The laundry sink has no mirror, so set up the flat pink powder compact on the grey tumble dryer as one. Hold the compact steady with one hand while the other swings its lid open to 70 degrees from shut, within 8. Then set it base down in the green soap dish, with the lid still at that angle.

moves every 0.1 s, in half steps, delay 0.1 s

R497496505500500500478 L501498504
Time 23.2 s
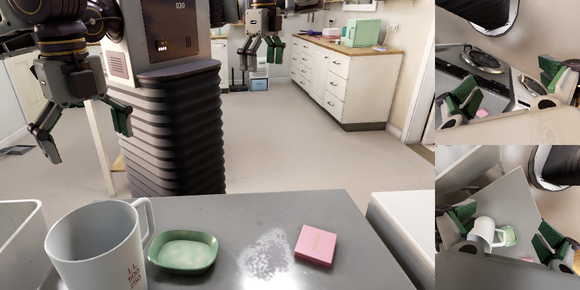C526 R442549360500600499570500571112e350513395 L528538451500600501570500572112e581494536

R497496505502504500500
R499496504504512497500
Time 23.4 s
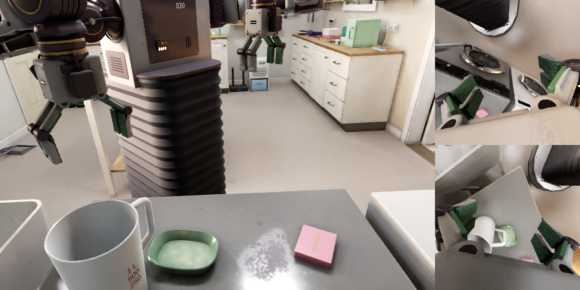C526 R442549360500600500572499570090e350513395 L528538451500600501570500572112e581494536

R498496502505522495500
R501498504507532494500 L498496502
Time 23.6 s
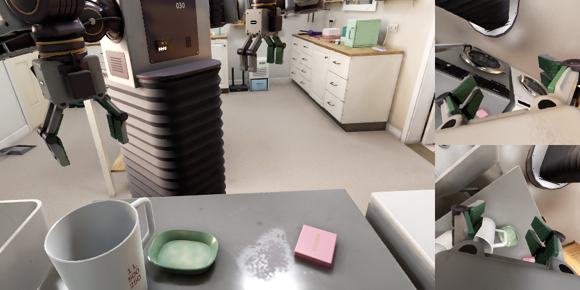C526 R442549360502600502576497565090e350515395 L528538451500600501570500572112e581494536

R501498504509536494500
R501496504509538494500
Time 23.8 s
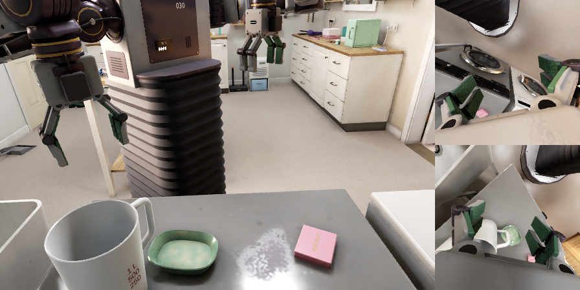C526 R443549360506600505586492551090e350517395 L528538451500600501570499572112e581494536

R503496504509538492500e493500506
R503498505509538492500
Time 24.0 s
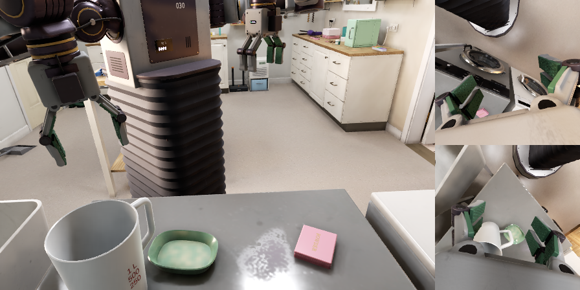C526 R443549360509599507591489541090e349518396 L528538451500600501570500572112e581494536

R505496503509536494500
R507496503511536494500
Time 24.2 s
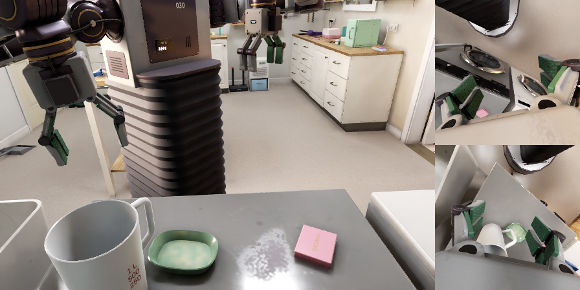C526 R443549360512599509595486528090e349520397 L528538451500600501570500572112e581494536

R509496502509536492500
R509498502509538492500
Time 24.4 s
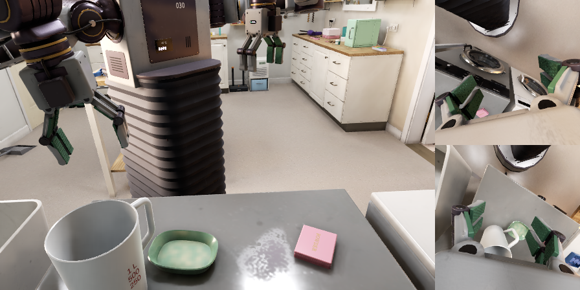C526 R445549360517598511598481511090e349522397 L528538451500600501570500572112e581494536

R509496502509538494500
R509496502509538494500
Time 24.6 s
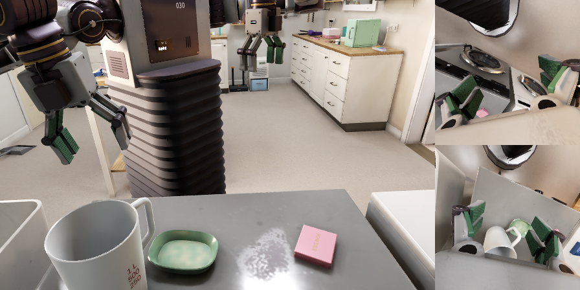C526 R446549359521597512598479496090e349525398 L528538451500600501570500572112e581494536

R511496502509536492500
R513498501511536492500
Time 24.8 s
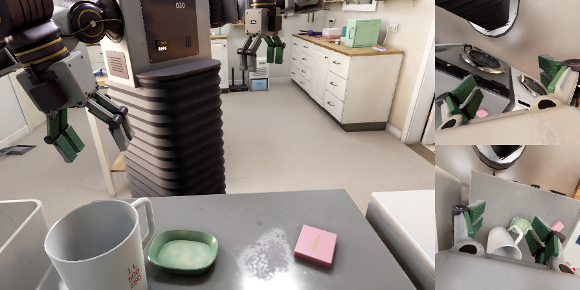C526 R447549359525596512596477485090e349527399 L528538451500600501570500572112e581494536

R515496501511536492500
R515496501509538494500
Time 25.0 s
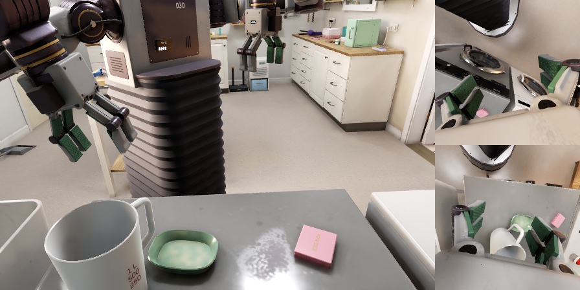C526 R449549359530595512591475468090e350529399 L528538451500600501570500572112e581494536

R515496501509538494500
R515498501509536492500
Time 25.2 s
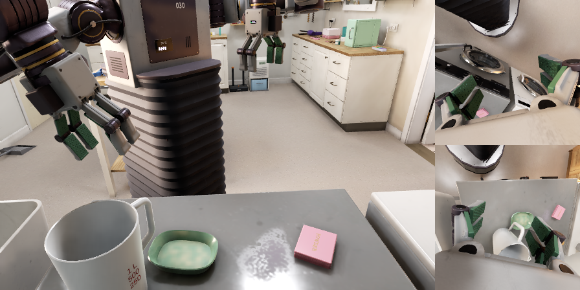C526 R450549359533594511587475458090e350531400 L528538451500600501570500572112e581494536

R516498501509536492500
R518498500509538492500
